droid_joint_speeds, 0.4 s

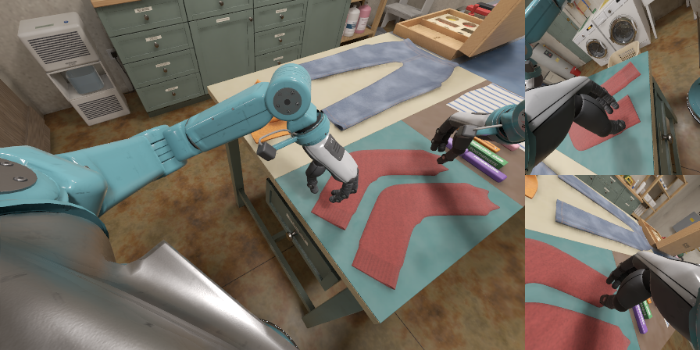R joints 94 20 -87 64 68 -54 27, 687 -91 891, -1 0 -100, 92 38 -1, 25, tips 15 27 124, 21 67 125, 4 67 125. L joints 52 32 -41 117 70 -86 -18, 436 82 887, 0 0 -100, -19 98 0, 25, tips 15 -27 124, 21 -67 126, 4 -67 125. Torso joints 240. Base. Camera 156 43 1285, 49 34 -80, 58 -82 0

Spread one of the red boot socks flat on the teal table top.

[-0.08, -0.12, 0.06, -0.41, 0.17, 0.12, -0.45, 0.74, 0.000, 0.000, 0.000, 0.000, 0.000, 0.000, 0.000, 0.000, 0.000, 0.15, -0.32, -0.22, -0.37, 0.05, 0.00, -0.38, 0.74, 0.000, 0.000, 0.000, 0.000, 0.000, 0.000, 0.000, 0.000, 0.000, 0.000, 0.000, 0.000, 0.000]
